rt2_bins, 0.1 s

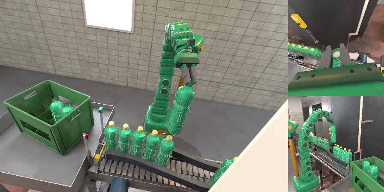R 563 63 664, 76 29 -59, 36 -93 1, 24. Camera 1137 -85 975, -80 -6 -60, -15 98 10

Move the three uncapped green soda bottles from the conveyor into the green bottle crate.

0 124 109 128 128 127 118 255
